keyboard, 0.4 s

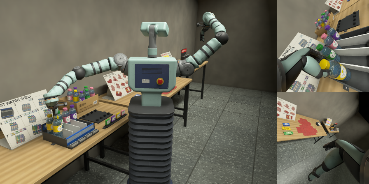R 531 147 1913, 0 100 0, 7 0 100, 81, tips 13 -10 103, 18 89 104, 3 90 105. L -532 600 1339, -1 100 3, 37 3 -93, 26, tips 13 -19 105, 17 -59 105, 3 -56 106. Base. Camera 759, 0 30 95, 100 0 0

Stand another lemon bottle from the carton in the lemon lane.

L> d1 r27 w10 q2 z21 thumb 0 8 0 index 0 -11 0 middle 0 -12 1
